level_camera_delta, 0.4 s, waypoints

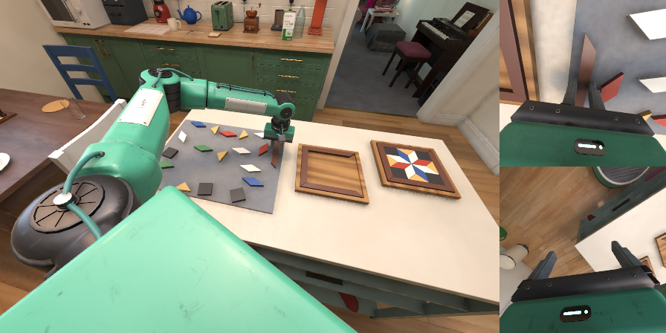R 610 270 -38, 0 100 0, -79 0 61, 110. L 111 552 560, 0 100 0, -97 0 23, 22. Base. Head 38 49. Camera 579, 0 76 65, 100 0 0

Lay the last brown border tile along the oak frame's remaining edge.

R500500500500500500500 L514463493501500500478 B500499500 E496500
